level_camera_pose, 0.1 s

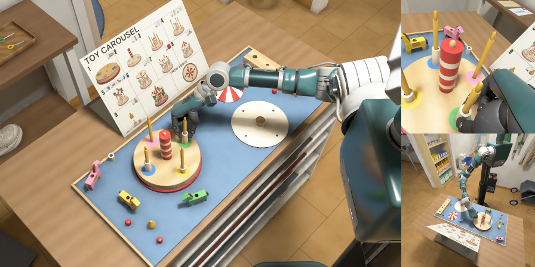R -43 1099 750, 2 93 -37, -100 4 6, 6, tips 15 31 124, 16 59 126, 6 44 69, -10 41 61, -21 40 55. Base. Camera 1193, 1 83 56, 100 -1 0
R489775437502593463400504506006t500500500i500500500m500500500r500500500l500500500 B500500500

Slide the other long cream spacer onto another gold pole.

R489776437502593463400504506000t501506498i501494498r500499500
